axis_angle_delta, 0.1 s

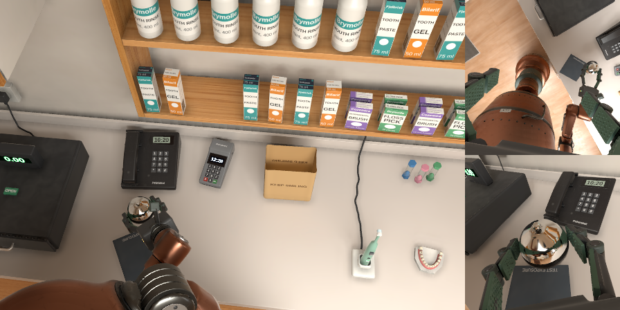R 409 -357 154, 84 -4 -54, -4 -100 1, 83. L 431 -34 630, 0 0 -100, 0 -100 0, 138. Camera -303 -207 1488, 44 -31 -84, -61 -79 -3

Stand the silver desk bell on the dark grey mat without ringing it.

right position: -2.5 2.0 -3.4; rotation: 0.00 0.00 1.00 12.0; gripper: 7.3
left position: 0.0 0.0 0.0
